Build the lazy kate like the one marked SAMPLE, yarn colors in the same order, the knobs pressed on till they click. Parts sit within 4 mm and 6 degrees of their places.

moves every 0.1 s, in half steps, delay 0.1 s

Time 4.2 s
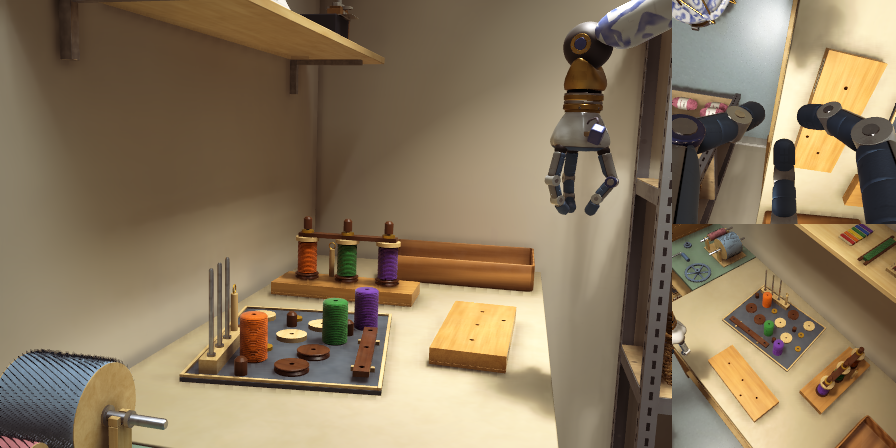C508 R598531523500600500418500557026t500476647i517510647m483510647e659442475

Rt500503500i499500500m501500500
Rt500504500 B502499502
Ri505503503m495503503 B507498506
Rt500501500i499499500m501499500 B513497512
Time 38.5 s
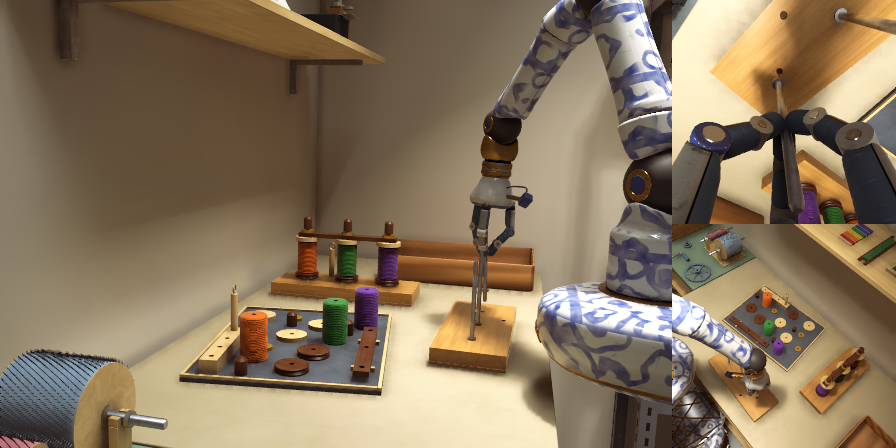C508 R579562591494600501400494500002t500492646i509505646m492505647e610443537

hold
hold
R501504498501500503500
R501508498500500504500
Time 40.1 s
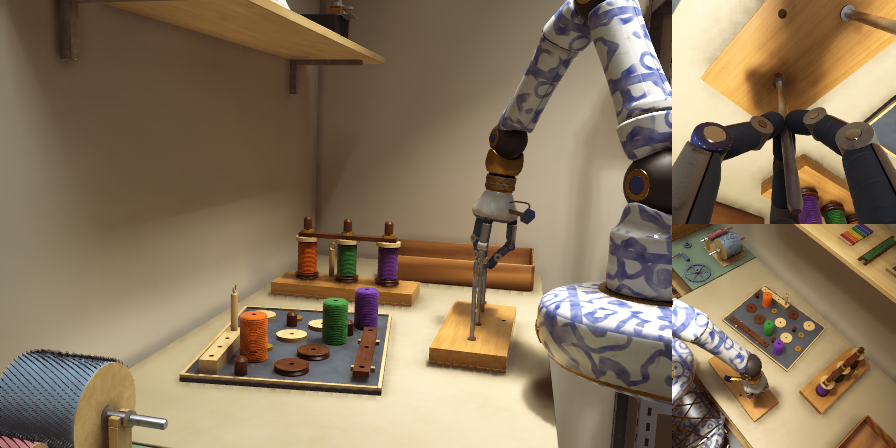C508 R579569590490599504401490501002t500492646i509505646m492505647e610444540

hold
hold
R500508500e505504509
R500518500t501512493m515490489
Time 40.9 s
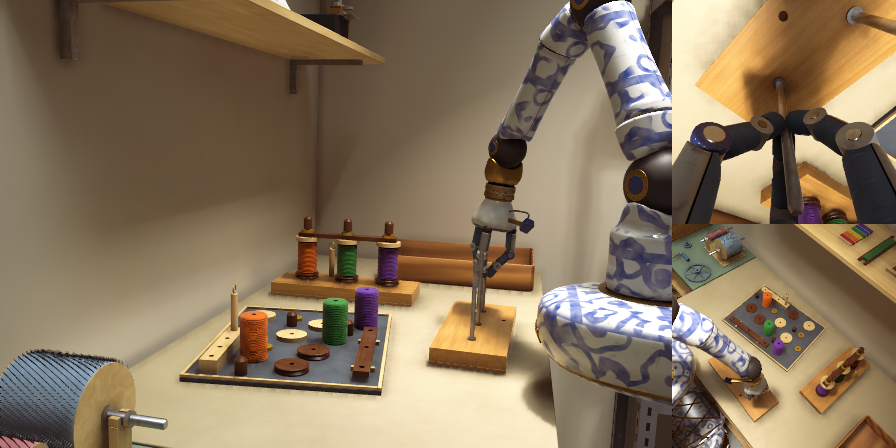C508 R579573590489599504401489501002t500492646i509505646m492504646e609446544

Rt501512494m516491489
Rt501512493
Rt501509495i487493492m512493492
Rt500503499i495498498m504497498
Rt500499500i501500500m499500500
Rt500498500i501500500m499500500
Rt500498500i502501500m499501500
Rt500498500i502501500m498501500
Rt500494500i505503500m495503500
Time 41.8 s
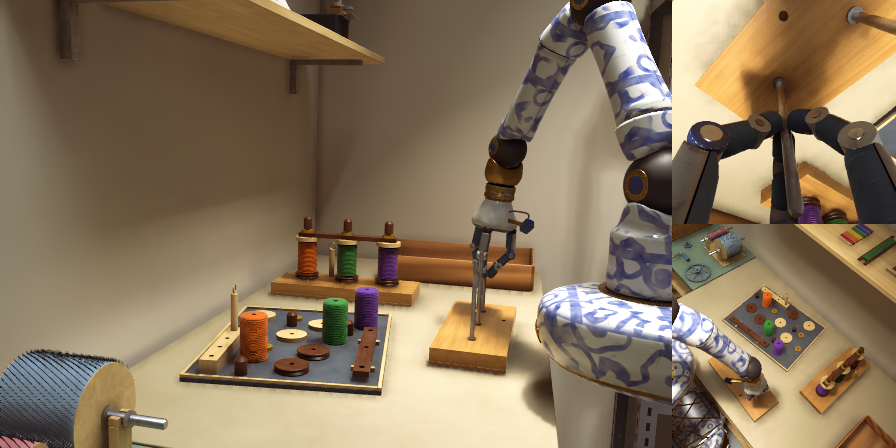C508 R579573590489599504401489501007t500489646i511506647m490506647e609446544

Rt500489500i509505500m491505500
Ri507504500
hold
hold
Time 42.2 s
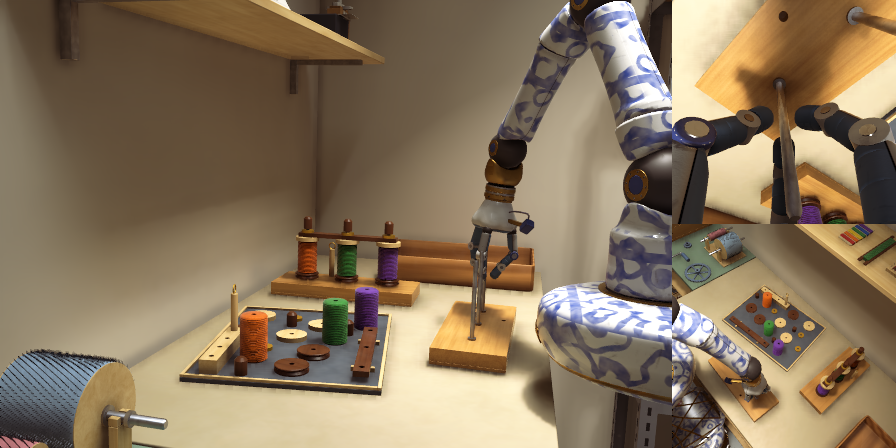C508 R579573590490599504401489501023t500480646i517510646m483509647e609446544

hold
R500496500
R500476500
R500452500
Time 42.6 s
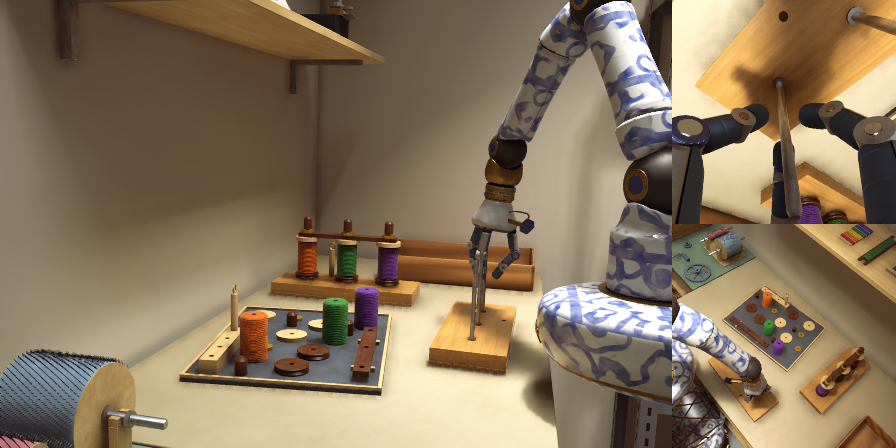C508 R579573590490599504401490501028t500478646i519511647m481511647e609446544

R500422500
R498398499
R491388496500498500500
R480390491
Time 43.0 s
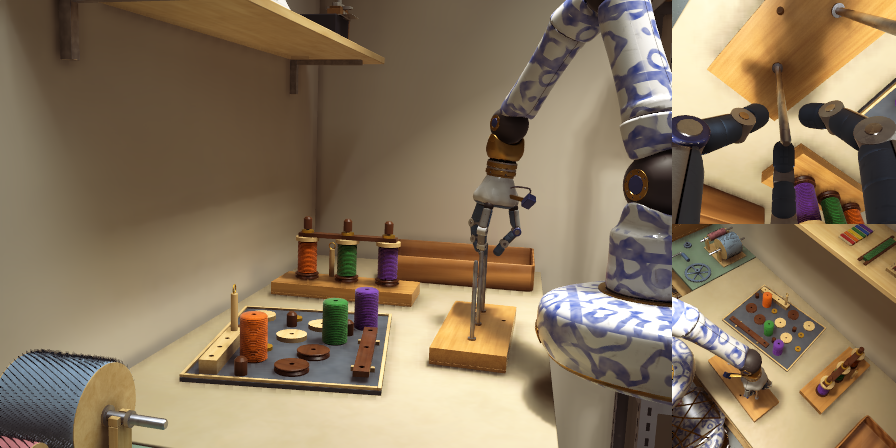C508 R579558590490599504401489501028t500478646i519511647m481511647e613441534

R453410484500496500500
R424434475499494502500
R402470470499494502500
R393502466499494502500
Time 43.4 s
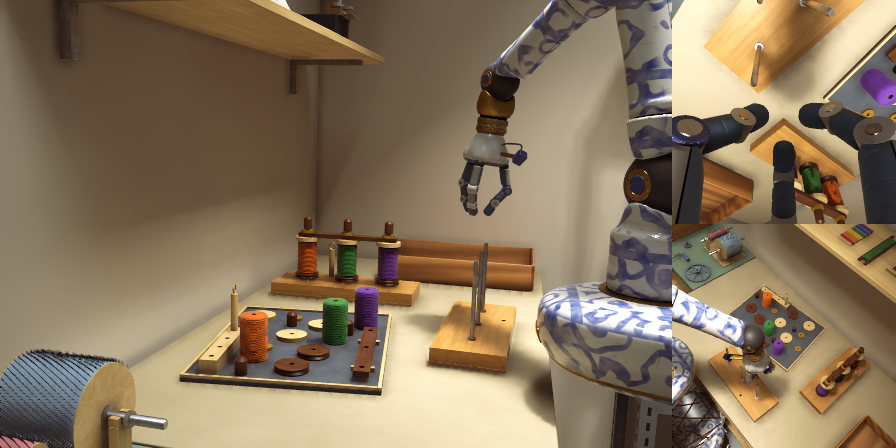C508 R570539587489599504401489498028t500478646i519511647m481511647e615438524

R393522466499494502500
R393528466499494502500
R393530466501494503500
R393530466501492503500
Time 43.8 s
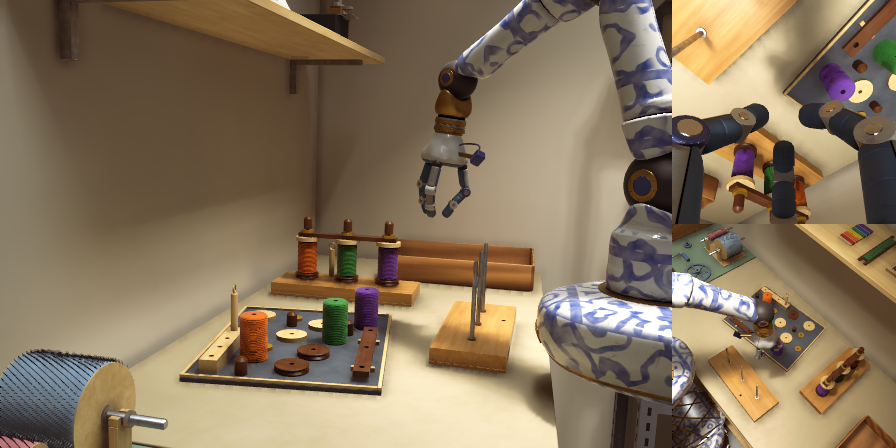C508 R548542580489599503401489494028t500478646i519511647m481511647e606440528

R395530465501492503500
R395528465501494503500
R395530465501494503500
R394530467501494503500
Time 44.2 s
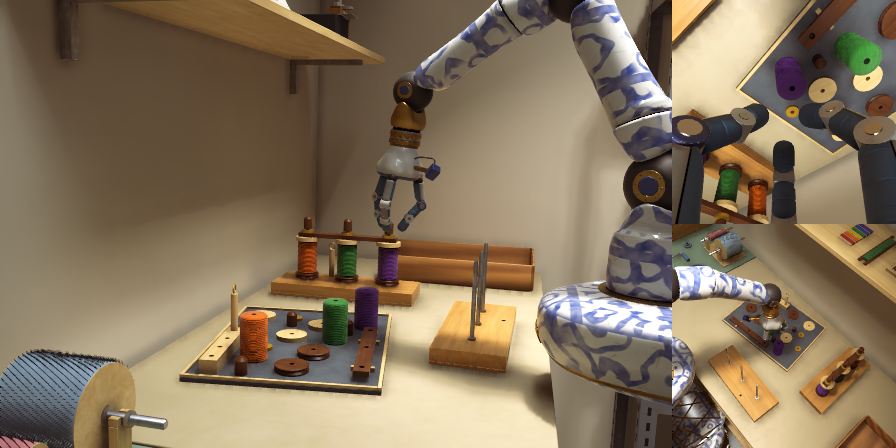C508 R525548573488599503401489489028t500478646i519511647m481511647e594446533

R394530467501494503500
R394528467501492503500
R394528467503492503500
R394530467503494503500
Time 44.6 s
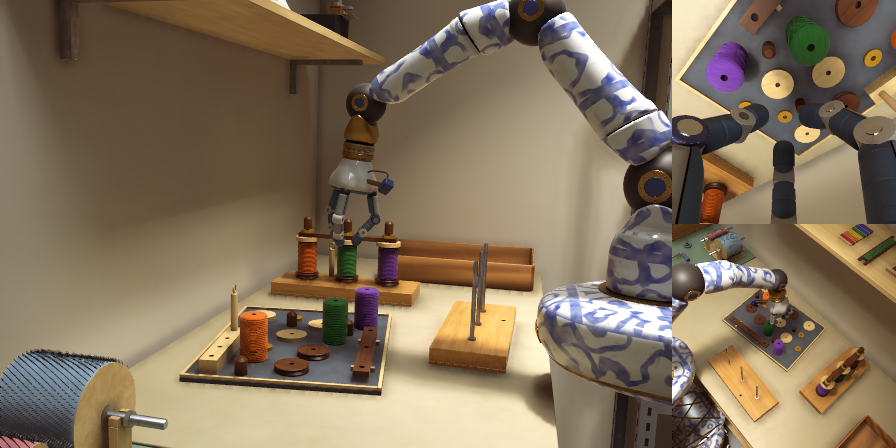C508 R503554566487599503402488484028t500478646i519511647m481511647e579456536

R395530465501494503500
R394530467501494503500
R394528467502494505500
R396528468502492505500
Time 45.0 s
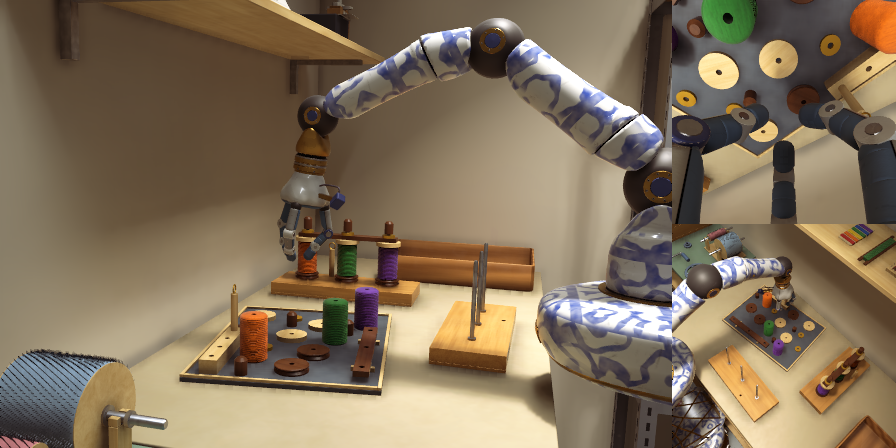C508 R481561558487599504403488480028t500478646i519511647m481511647e563470535

R405526472501494503500
R418522477501496503500
R442516483501496503500
R464510488
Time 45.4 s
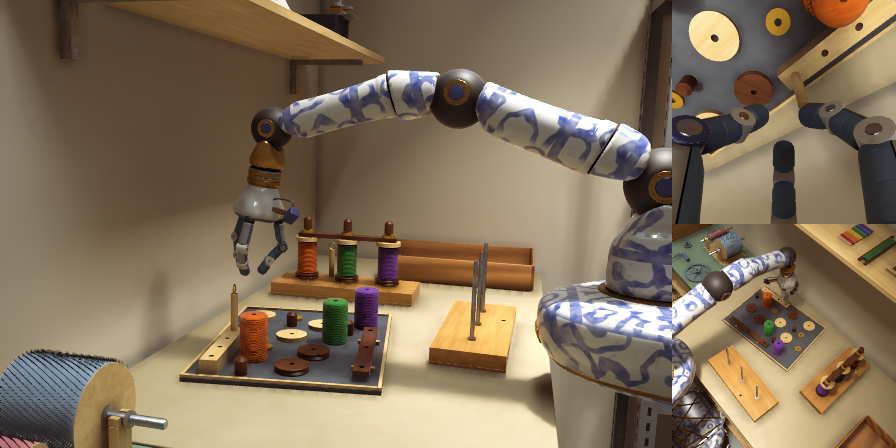C508 R461566552485599504404487476028t500478646i519511647m481511647e549491531

R482504496
hold
hold
hold
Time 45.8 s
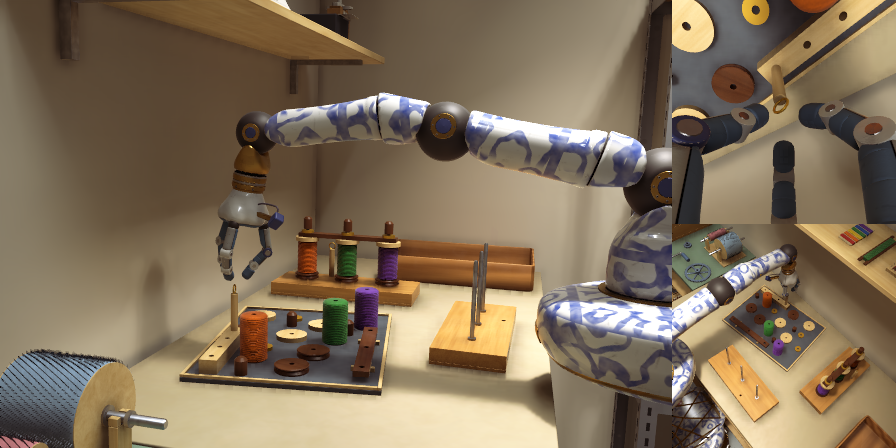C508 R456568551485599504404486475028t500478646i519511647m481511647e545502529

hold
R500518500
R501540498
R501556498501500498500
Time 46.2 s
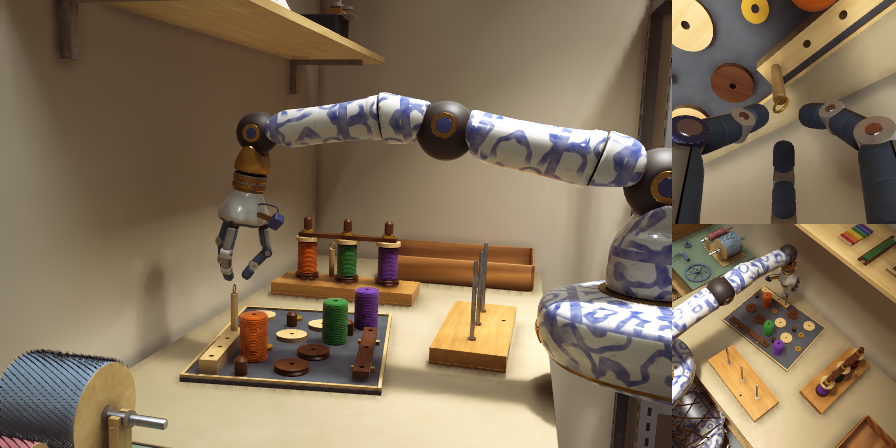C508 R456569551484599504404486474028t500478646i519511647m481511647e545502529

R501560498
R500550500
R500532500
R500516500
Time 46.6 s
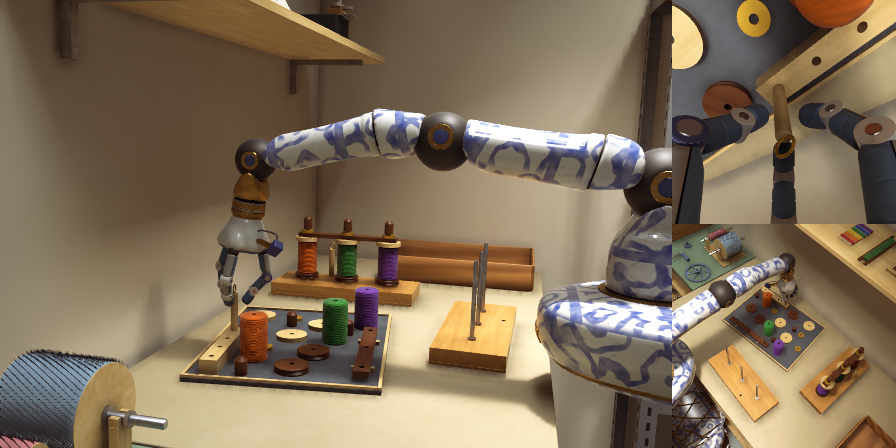C508 R456580550485599504404487474028t500478646i519511647m481511647e544506529

hold
hold
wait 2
Rt500503500i498499500m503498500
Rt500505500i496498500m505497500
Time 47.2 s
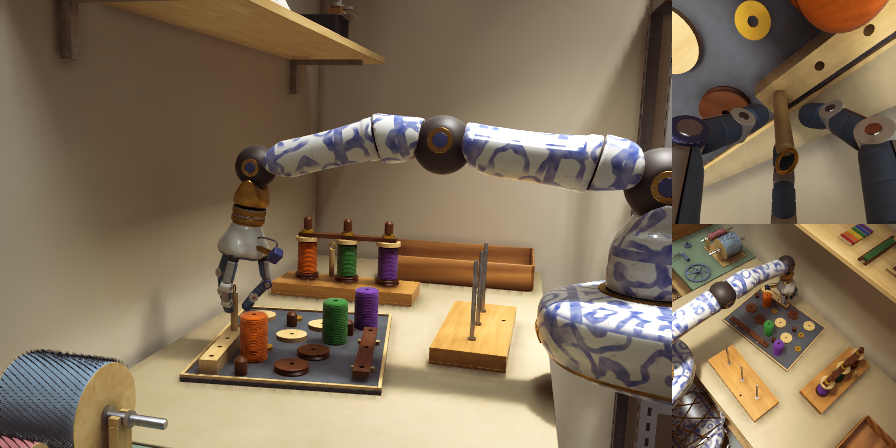C508 R456582550485599504404487474028t500478646i519511647m481511647e544507529

Ri496498500
Rt500505500i496498500m505497500
Rt500505500i495498500m505497500
Rt500505500i496498500m505497500
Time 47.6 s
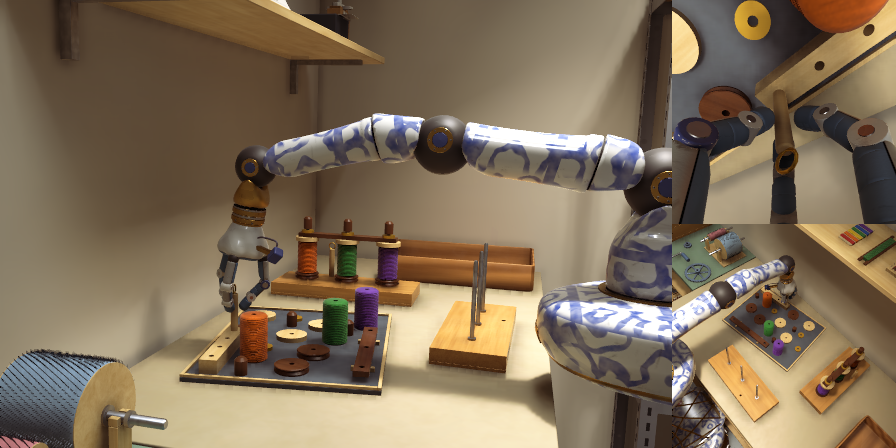C508 R456582550485599504404487474017t500484647i515508647m486508647e544507529

Rt500505500i495497500m506497499
Rt500505500i495497500m506497499
Rt500503498i496497497m505497497
Rt500506496i491494494m510494494
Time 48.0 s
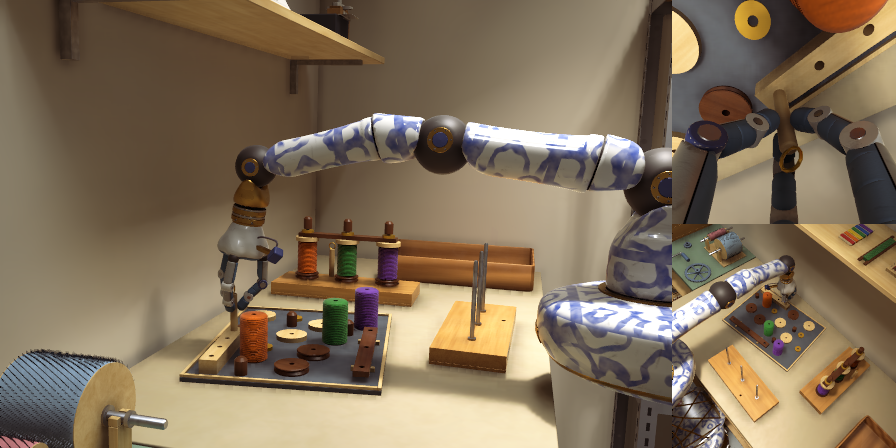C508 R456582550485599504404487474010t500488647i512507648m489506648e544507529

Rt500510493i486492490m515492490
Rm514492491
R502496501t500510495i487493492m513493492
R502478501
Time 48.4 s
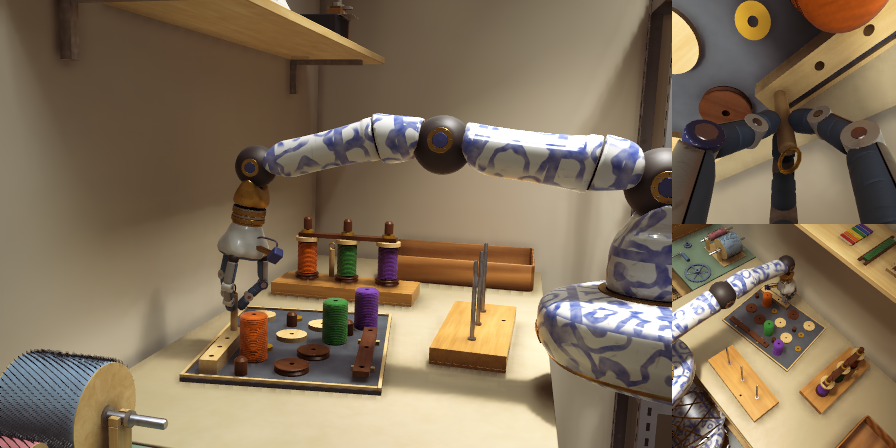C508 R456582550485599504404487474008t500488646i511506646m490505646e544507529

R500458500
R503440499
R506430501498504499500
R524428504497516501500
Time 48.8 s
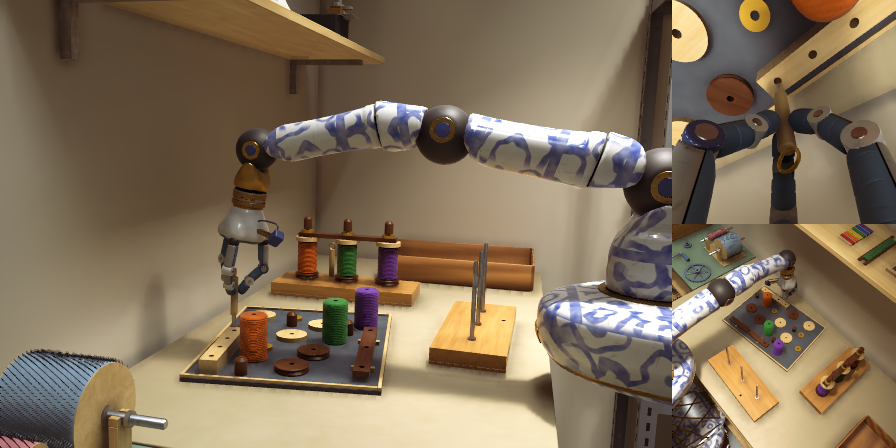C508 R457573550485599504404487475008t500488646i511506646m490505646e545503529

R542436508496528500500
R558452512494534499500
R558472512492538499500
R558484512493538497500
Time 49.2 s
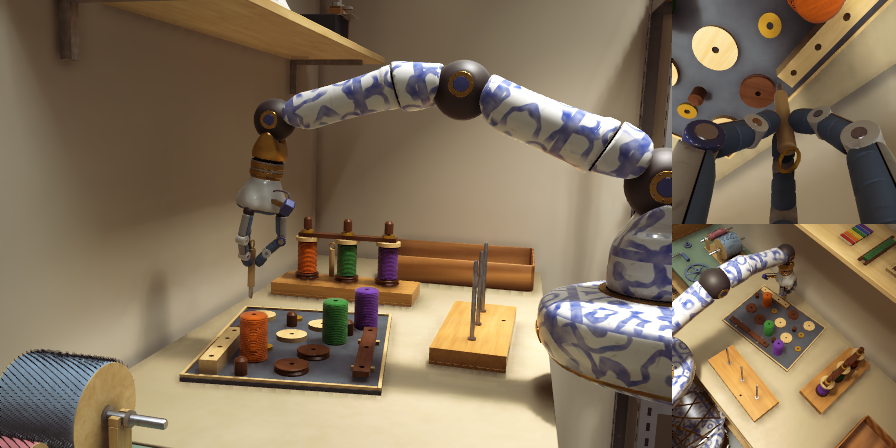C508 R466562552485599504401486495008t500488646i511506646m490505646e551485530

R559486510493538497500
R559486510493538497500
R558486512493538497500
R558486512493538497500
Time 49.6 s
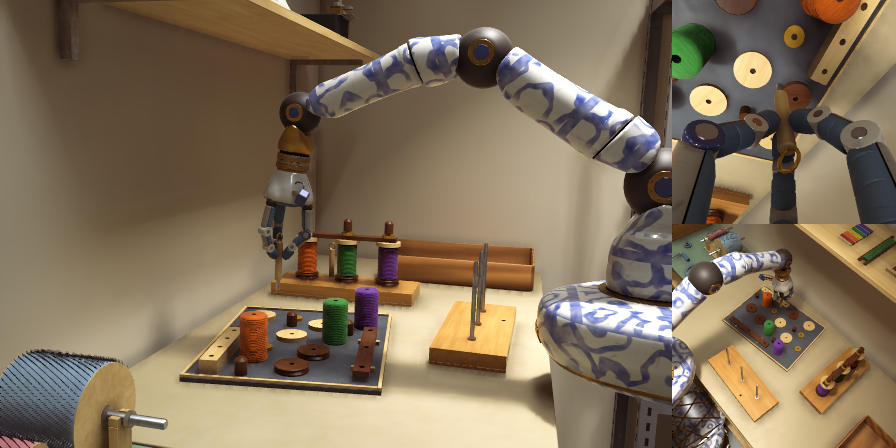C508 R478559554488599503404487523008t500488646i511506646m490505646e559472531

R556486511495538498500
R558486512495538496500
R557486510495538496500e533466499
R558486512495538496500
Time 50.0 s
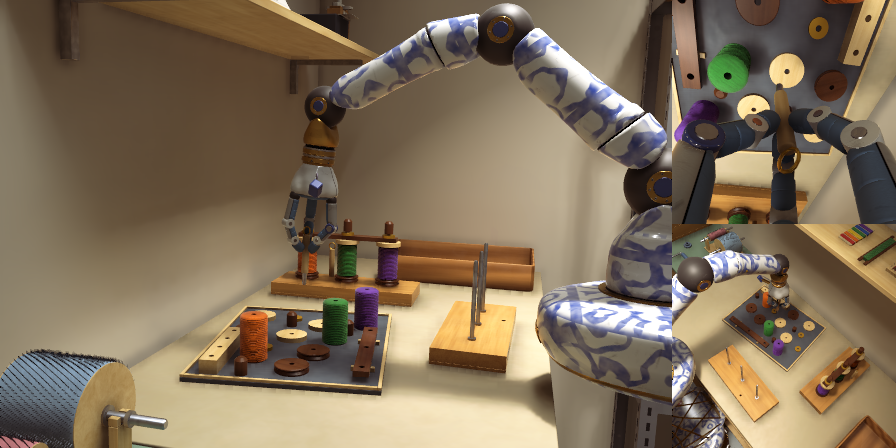C508 R490556557490599502414490549008t500488646i511506646m490505646e567463530

R558486512495538498500
R558486512495538498500
R557488510495538496500
R557486510495538496500
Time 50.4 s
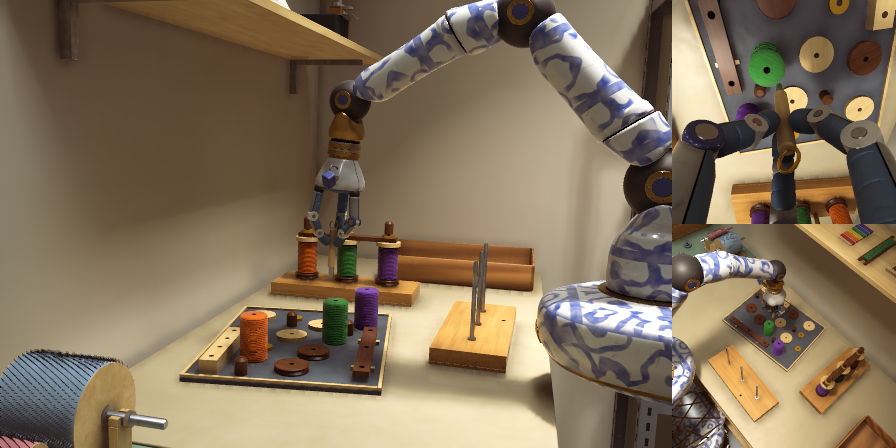C508 R502553559492600501430493572008t500488646i511506646m490505646e574456529

R557486510495538496500
R558486512495538496500
R556486511495538496500
R556486511497538497500
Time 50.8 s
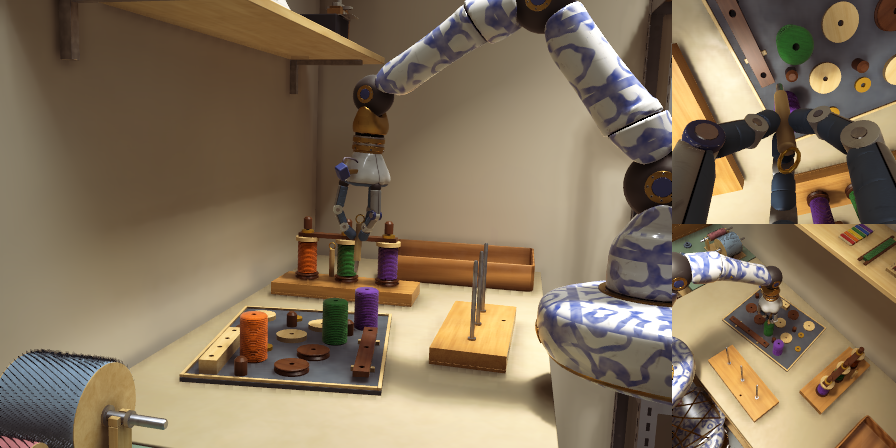C508 R516550562494600500456498590008t500488646i511506646m490505646e583449526

R559486510497538497500
R558486512497538497500
R556488511498538495500
R556488511498538495500
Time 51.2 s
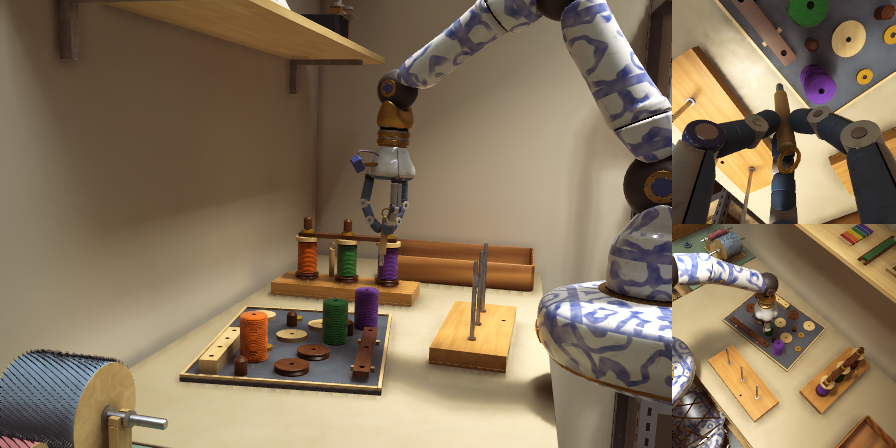C508 R526547564496600500479499598008t500488646i511506646m490505646e588446524

R559486510497538497500
R559486510497538497500
R558486512498540495500
R556486511498538495500
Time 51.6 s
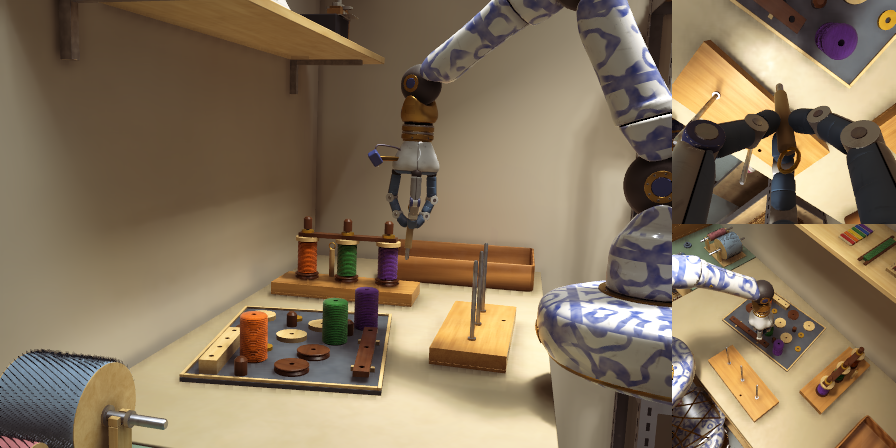C508 R539545566498600499507501600008t500488646i511506646m490505646e594442522

R556486511498538495500
R556486511498538495500
R556488511500538496500
R559488510500538496500
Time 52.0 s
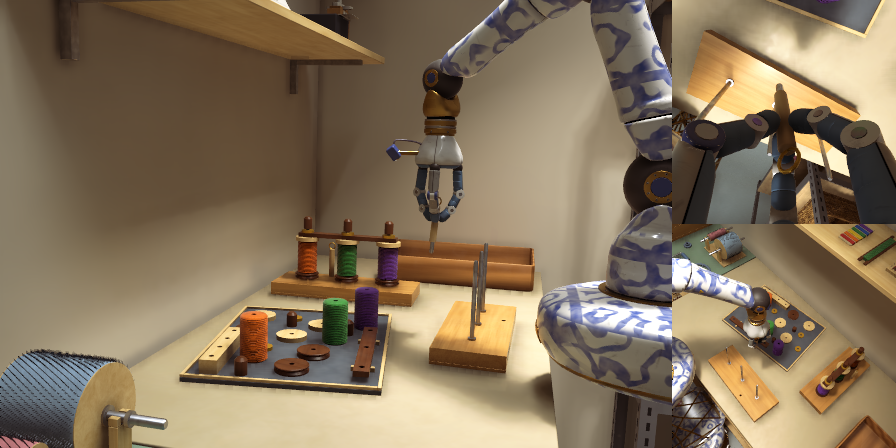C508 R551542568501600498535502594008t500488646i511506646m490505646e600440520

R558486512500538496500
R556486511500538496500
R556488511500538496500
R557490510500538496500
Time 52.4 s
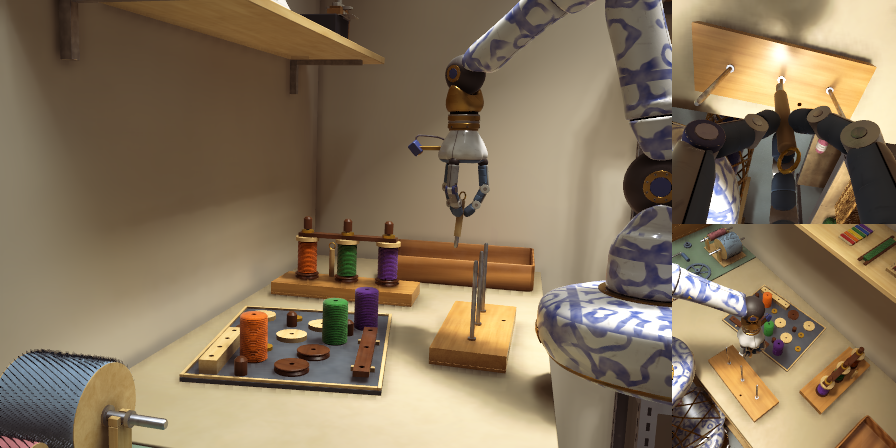C508 R563539571503600498560500580008t500488646i511506646m490505646e607438518

R554494511500538496500
R554500511501540494500
R550506511501538494500
R548516510501538494500
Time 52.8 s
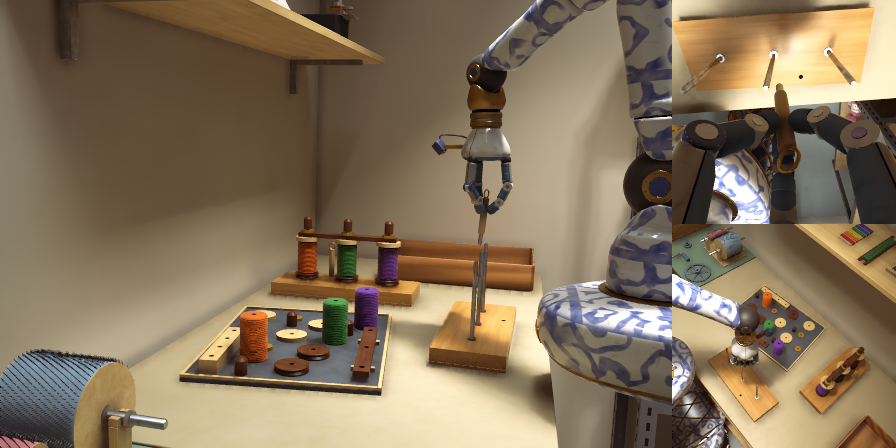C508 R574538573505600497580498560008t500488646i511506646m490505646e612437516

R542526510502538495500
R538542508502538495500
R532556507502538496500
R522578505502536496500
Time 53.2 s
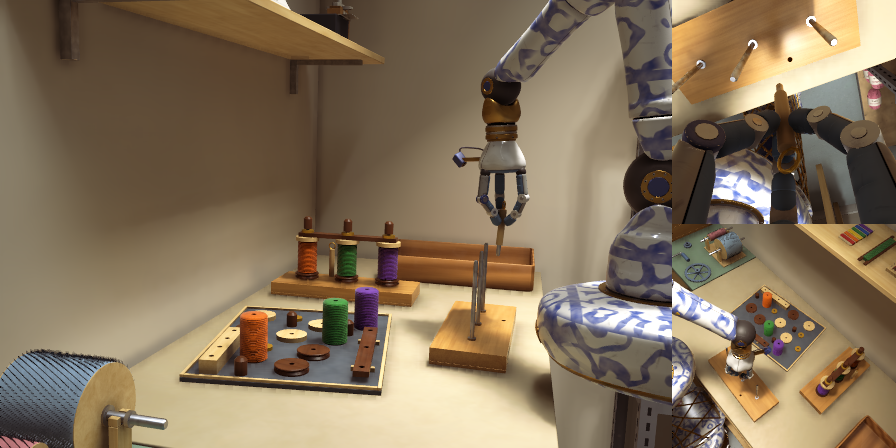C508 R583545575508600496593494536008t500488646i511506646m490505646e612437517

R512596503502534495500
R505596502502528495500
R502584501502522496500
R500560500503514499500
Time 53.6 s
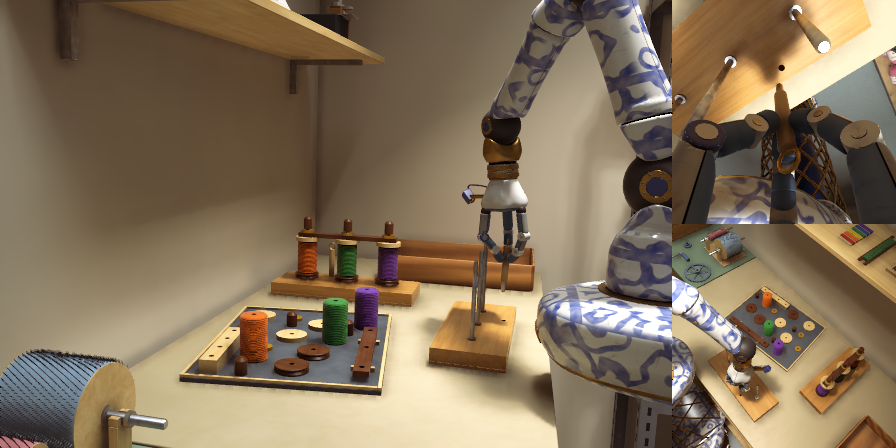C508 R586564575510599495599491514008t500488646i511506646m490505646e601441526

R500538500502508501500
R500518500502504501500
hold
hold
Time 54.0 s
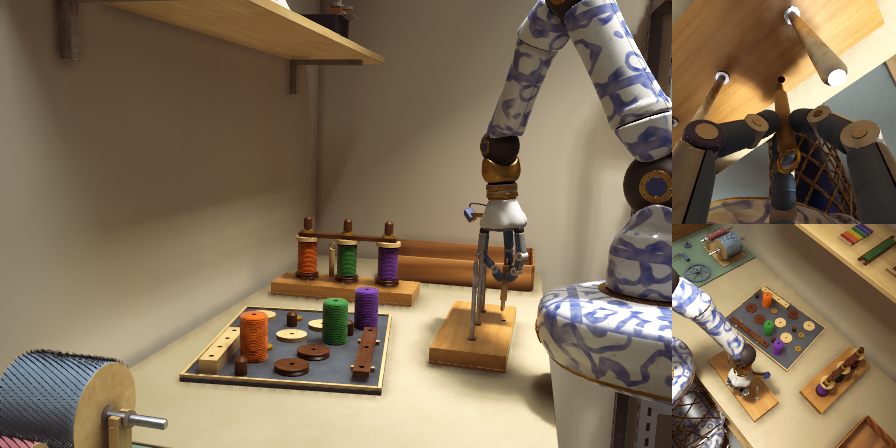C508 R586571575510599495599490508008t500488646i511506646m490505646e595445531

hold
hold
R500502500499498497500
R500506500498496495500
R500508500498494495500
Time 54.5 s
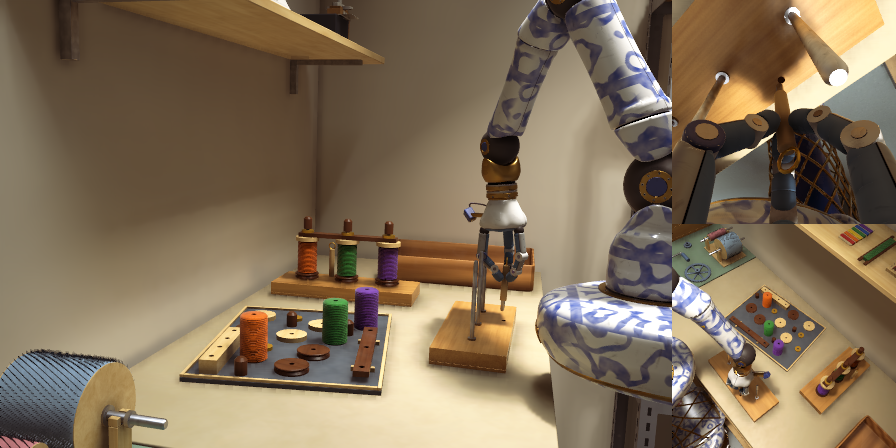C508 R586572575511599495599490509008t500488646i511506646m490505646e595445531

R500508500498494495500
hold
hold
hold
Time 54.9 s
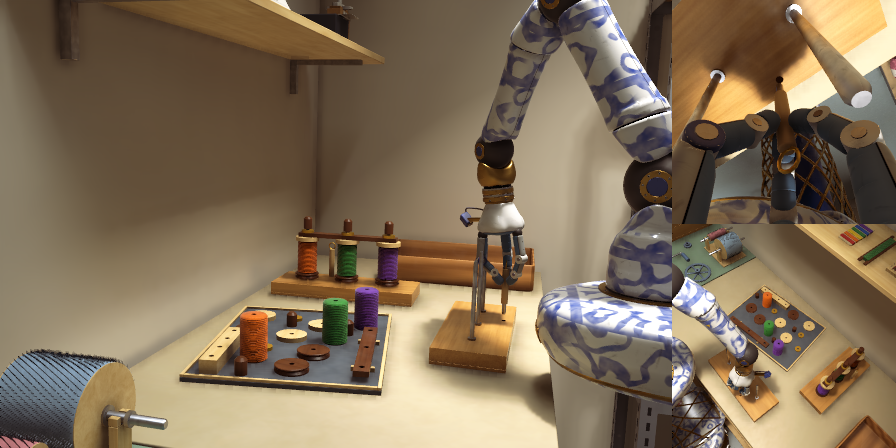C508 R586573575514599494598486512008t500488646i511506646m490505646e592446532

R502508501
R502516501500498500500
R500516500
R500512500
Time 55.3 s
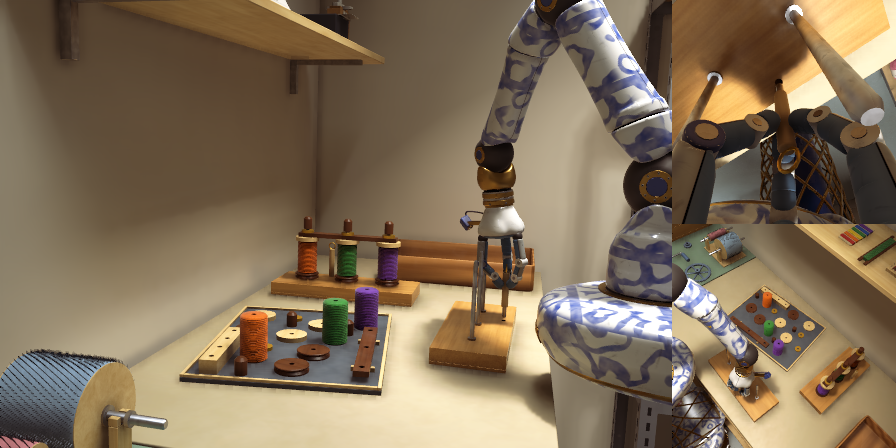C508 R586575575515599494598486513008t500488646i511506646m490505646e591447533

R500512500
R500510500
R500506500
hold
